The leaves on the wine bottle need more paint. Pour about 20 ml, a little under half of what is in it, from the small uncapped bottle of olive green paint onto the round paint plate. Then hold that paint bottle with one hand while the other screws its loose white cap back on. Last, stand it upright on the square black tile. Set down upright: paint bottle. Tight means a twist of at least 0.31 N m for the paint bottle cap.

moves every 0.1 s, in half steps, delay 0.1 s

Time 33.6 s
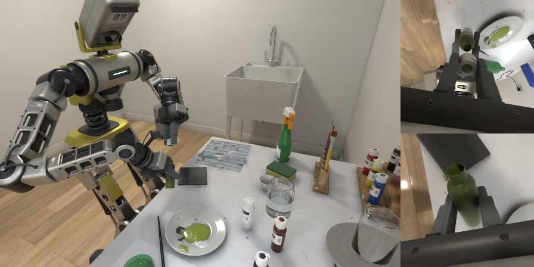C526 R473619412552577537583464458029e374589379 L470596427501576435578459452024e470604515

hold
L501508496
L501514489
L500524481
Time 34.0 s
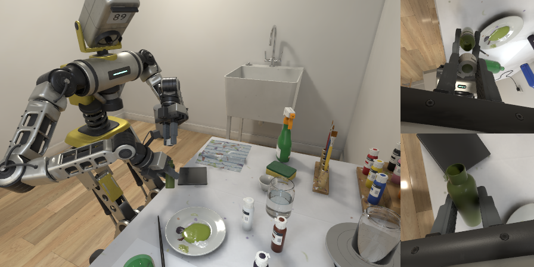C526 R473619412552577537583464458029e374589379 L470596427500576435578459452024e470604515

L500532475
L500532475498500501500
L502526479
L502516487
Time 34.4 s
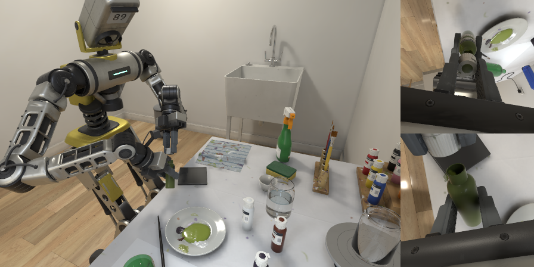C526 R473619412552577537583464458029e374589379 L470602422500576435578459452024e468605515

L500508494
L499504498
hold
hold
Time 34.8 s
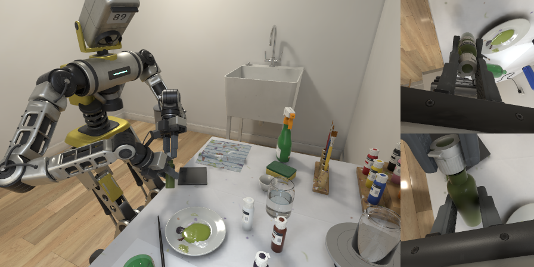C526 R473619412552577537583464458029e374589379 L471605420500576435578459452024e467605515

hold
L500500500
hold
L501502497
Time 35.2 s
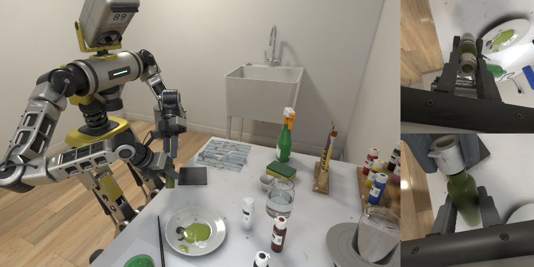C526 R473619412552577537583464458029e374589379 L471605420500576435578459452024e467605515

L501504496
L500506494
L498506494
L498506494
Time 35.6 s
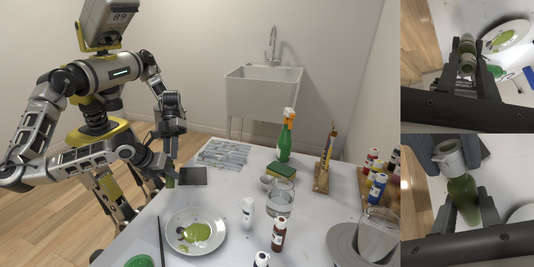C526 R473619412552577537583464458029e374589379 L471606419500576435578459452024e467605514

L498506494
hold
hold
L499502498
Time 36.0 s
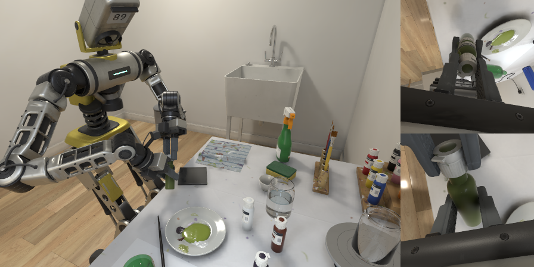C526 R473619412552577537583464458029e374589379 L471606419500576435578459452024e467605514

L501500502
L499496504
L499494504
hold
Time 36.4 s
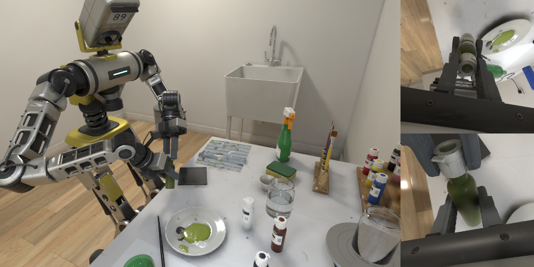C526 R473619412552577537583464458029e374589379 L471606419500576435578459452024e467605514

L499500498
L499504496
L498506494
L501506496
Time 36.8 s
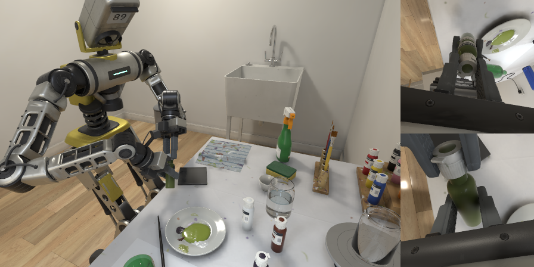C526 R473619412552577537583464458029e374589379 L470606419500576435578459452024e467605514

L501504496
hold
hold
hold
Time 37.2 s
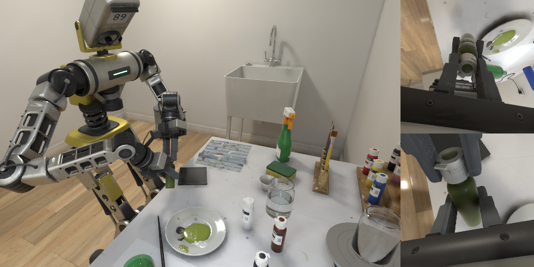C526 R473619412552577537583464458029e374589379 L470607418500576435578459452024e467605514

L500502500
L499504498
L499506496499510492500
L499506496501528477500
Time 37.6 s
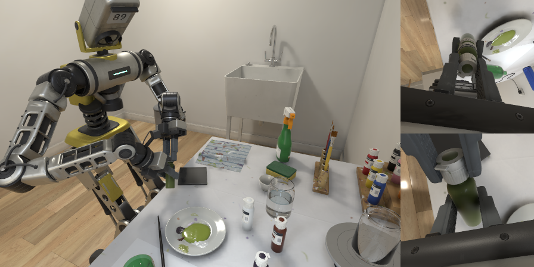C526 R473619413552577537583464458029e374589379 L470607418500576435578459452024e466605514

L499504496500546462500
L501504497499558450500
L499502498498566442500
L499502498499570439500
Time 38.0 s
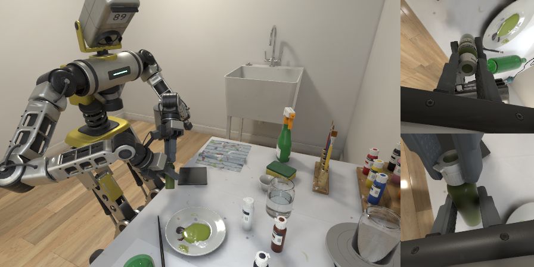C526 R473619412552577536583464458029e374589379 L470608418500576435546442433024e473602516

L499502498499572439500
L499502498499570439500
L500502500499570439500
L499502498499570439500
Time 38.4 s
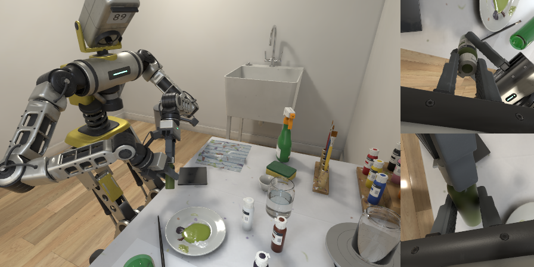C526 R473619412552577536583464458029e374589379 L470608418500576435479436426024e483594519

L499502498499570439500
L499500498499570439500
L499500498499570439500
L499502498498570442500
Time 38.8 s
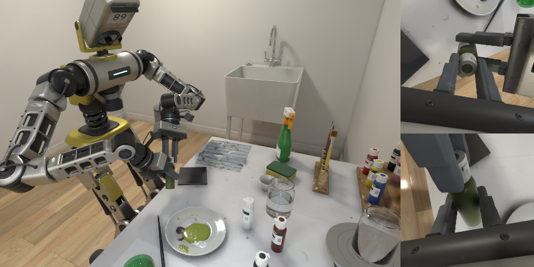C526 R473619412552577536583464458029e374589379 L471608418500576435421461454024e491585520

L499502498498570442500
L499502498499570439500
L499500498499570439500
L499502498500570441500
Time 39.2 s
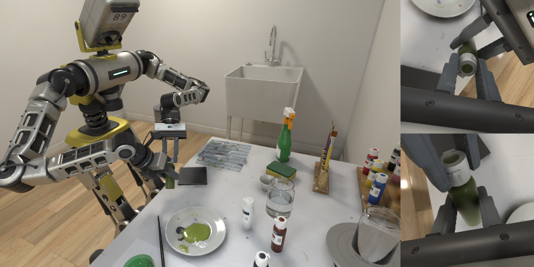C526 R473619412552577536583464458029e374589379 L471608418500576435400503503024e496576520

L499502498500572441500
L499502498499572439500
L497500499498570440500
L497500499498570442500
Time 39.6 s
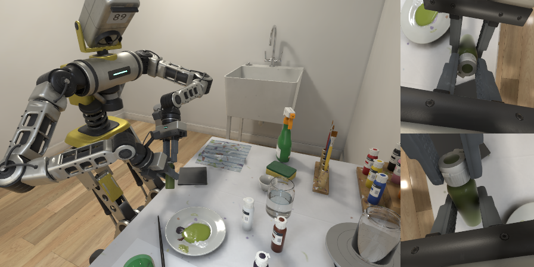C526 R473619412552577537583464458029e374589379 L471608418500576435427544552024e499566520

L497502499500570441500
L499502496499570439500
L499502496499570439500
L497500499500570441500
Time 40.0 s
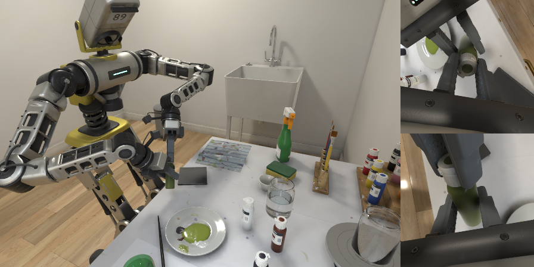C526 R473619412552577537583464458029e374589379 L471608418500576435487565575024e501556518

L497502499500570441500
L497502499499570439500
L499502498499570439500
L499502498500570441500
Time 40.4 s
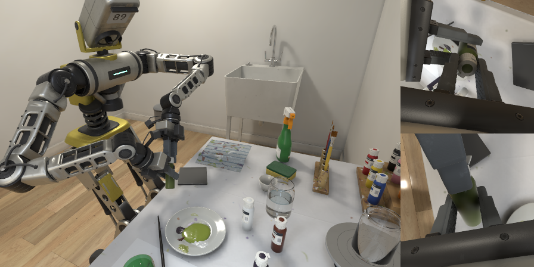C526 R473619412552577537583464458029e374589379 L471608418500576435554555564024e501545515

L497502499500570441500
L497502499499570439500
L497502499498570442500
L499502498499568444500
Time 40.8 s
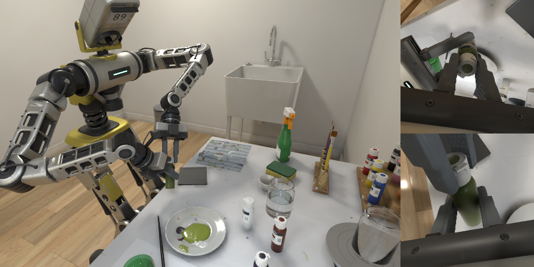C526 R473619412552577536583464458029e374589379 L471608418500576435595519523024e499534511

L499502498499564446500
L497500499499558450500
L497502499499550456500
L497502499500546462500
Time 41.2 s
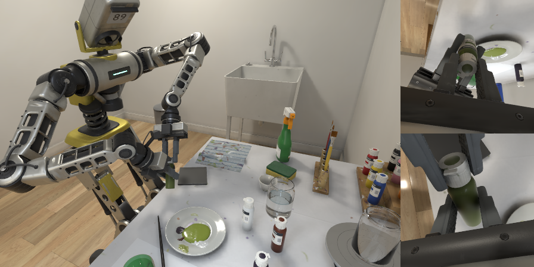C526 R473619412552577536583464458029e374589379 L471608418500576435595479476024e495524507

L497502499501542464500
R498498501 L497502497500540466500
L497502497499536471500
L497502499500532473500
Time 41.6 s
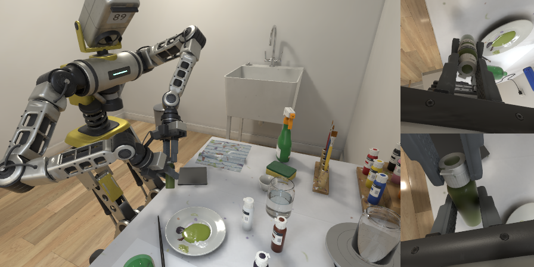C526 R473619412553577536583463457029e374589379 L471608418500576435574456449024e491518503

L497502499500524479500
hold
hold
L497502499499504498522
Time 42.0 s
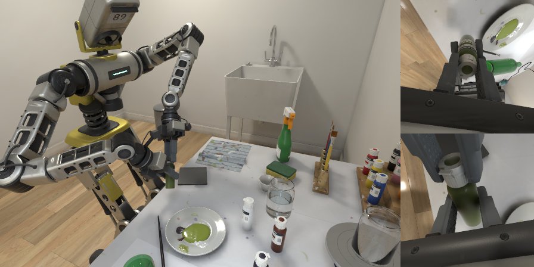C526 R473619412554576536582463457029e374589379 L471608418500576435560447439024e489516502

hold
hold
L499498498500500500500
L498496501
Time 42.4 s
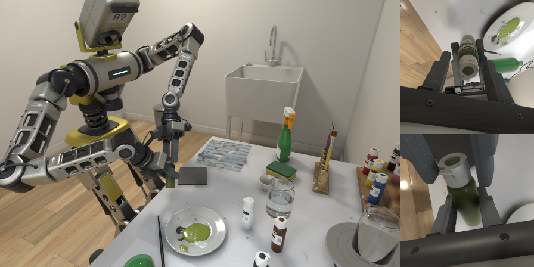C526 R473619412552577537583464458029e374589379 L471608418500576435558447438046e489516502

L499488509
L500478519501498502500
R501500504504500499500 L503464535502494506500
R505500509506502500500 L505454549501488510500
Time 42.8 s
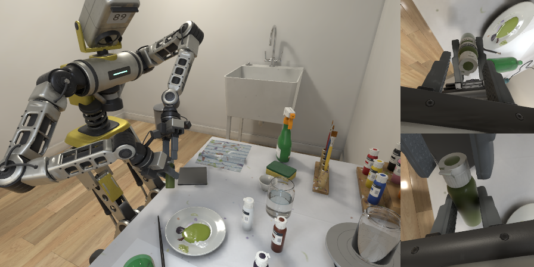C526 R473619412552577537583464458029e374589379 L470606420500576435559447439046e489513504

R510498518513504500500 L512454557502476518500
R517496526516504499500 L518460562503466528500
R518496530520504498500 L520466563504460532500
R519496532522504497500 L522468562503458535500
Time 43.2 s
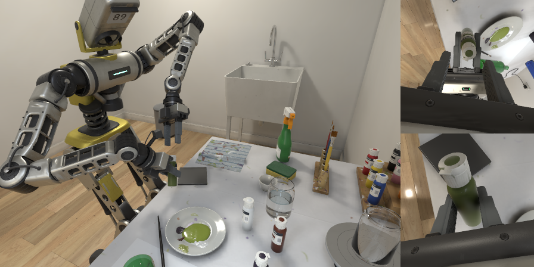C526 R475618416553573543582467453029e376592380 L473596431500577436575457450046e489504517

R521496533525504498500 L521470560503458535500
R525498538527504498500 L521470558505458534500
R532502547535506497500 L519474553503464530500e460450540
R537504555541508497500 L515478546504470524500e453450524
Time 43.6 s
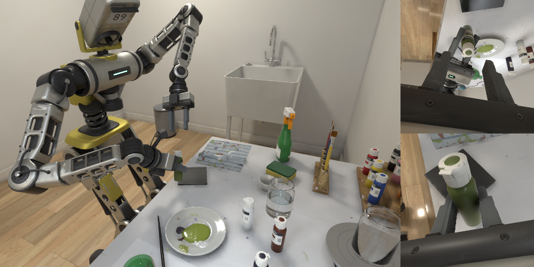C526 R480618424556563554580476445029e379596384 L477589445500578438595481477046e487497531

R538504553541508497500 L511484534504476518500
R534506548537508497500 L512486524502480514500e479480519
R529510539532506496500 L509490520502486512500e508506537
R524514530525504498500 L505494517501490510500e519518540
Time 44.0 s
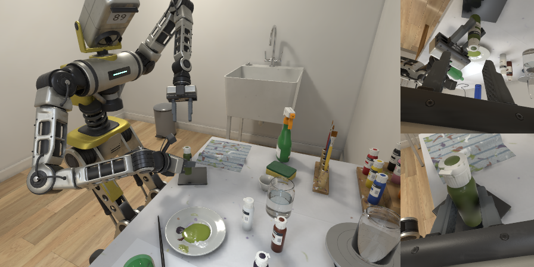C526 R488619435560544567576492436029e383605393 L480585453501579439600496496046e479489536

R514516519515504500500 L501496510500494506500e517516528
R505518509 Le509510514
R501516502502500499500
R500512500
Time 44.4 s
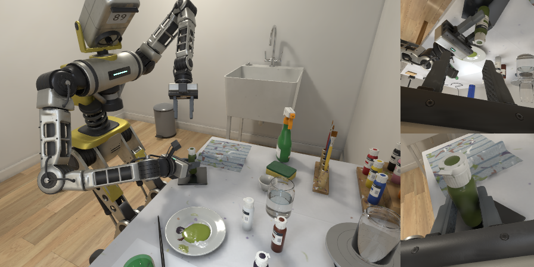C526 R491622440563535570575500433029e385609399 L481584455500579439600501501046e482492542

R500508500
hold
hold
hold
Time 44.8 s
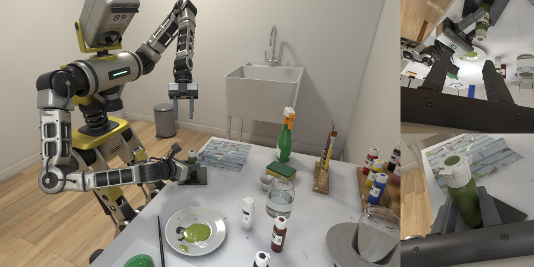C526 R491624440562534570575500434029e385609400 L481584455500579439600501501046e482492543

hold
hold
hold
hold
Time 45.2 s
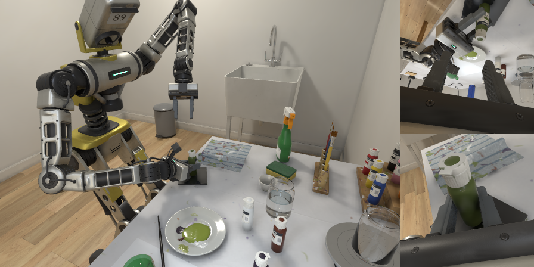C526 R491624440562534570575500434029e385609400 L481584455500579439600501501046e482492543

R499500498500500500531
hold
R500500500
hold
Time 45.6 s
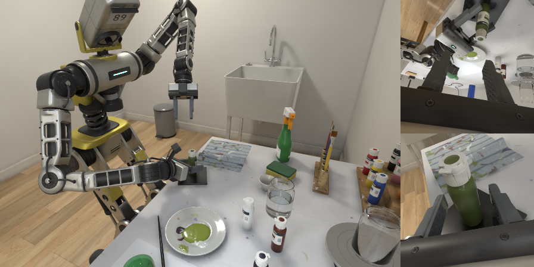C526 R491624440562534570575500434060e385609400 L481584455500579439600501501046e482492543

R500500500
R494496494
R487492485
R478488478
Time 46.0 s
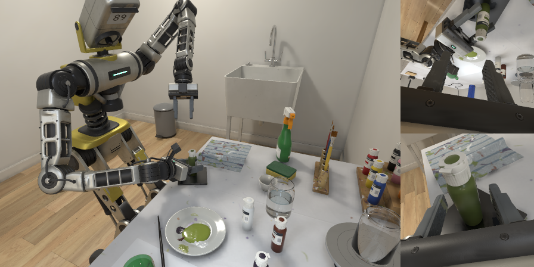C526 R491624439562534570575500434060e384609399 L481584455500579439600501501046e482492542

R472482471
R469472464
R469462464e470484480
R471456467
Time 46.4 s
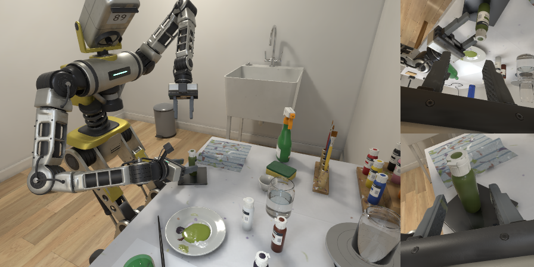C526 R485620433562534570575500434060e379606395 L481584455500579439600501501046e482492543

R474458471
R481468479
R487478487
R494488496
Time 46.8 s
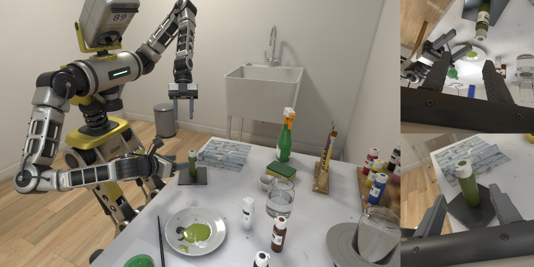C526 R479611426562534570575500434060e374602391 L481584455500579439600501501046e482492542

hold
hold
hold
hold
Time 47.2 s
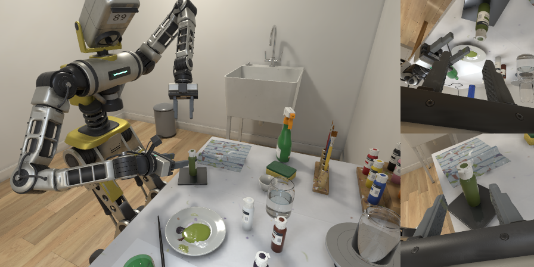C526 R479610426562534570575500434060e373602390 L481584455500579439600501501046e482492542

hold
hold
hold
hold
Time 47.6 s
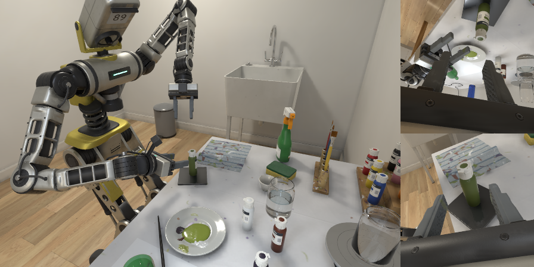C526 R479610426562534570575500434060e373602390 L481584455500579439600501501046e482492542

hold
hold
hold
hold
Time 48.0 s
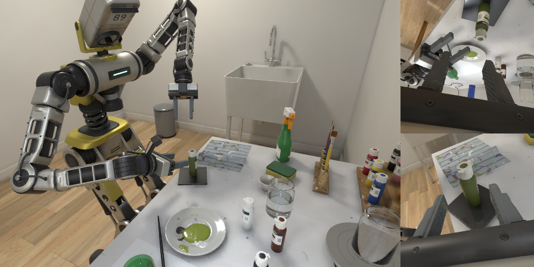C526 R479610426562534570575500434060e373602390 L481584455500579439600501501046e482492542

hold
hold
hold
hold
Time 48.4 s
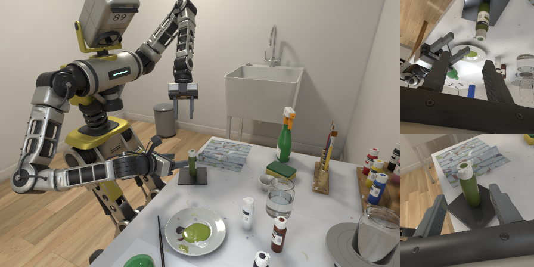C526 R479610426562534570575500434060e373602390 L481584455500579439600501501046e482492542

done
